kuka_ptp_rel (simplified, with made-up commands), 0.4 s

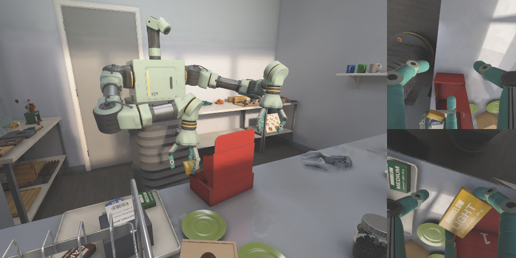R joints 69 16 -81 102 116 -130 60, 444 -43 891, 1 -12 -99, 33 94 -11, 89, tips 0 -51 147, 48 23 147, -48 23 147. L joints 66 51 -50 95 134 -139 -53, 505 337 1002, -1 -9 -100, 81 58 -6, 85, tips 0 50 147, 44 -25 146, -43 -25 147. Torso joints 408. Base. Camera 1069 -345 1238, -84 46 -27, 48 87 -2

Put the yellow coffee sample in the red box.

R: PTP_REL {A1 -0.65, A2 -11.06, A3 -0.32, A4 -10.28, A5 -3.55, A6 1.51, A7 -0.86}
R: GRIP(73.9)
L: PTP_REL {A1 -0.09, A2 -0.11, A3 0.00, A4 0.00, A5 -0.15, A6 0.04, A7 0.03}
SET_torso({t1 0.9})
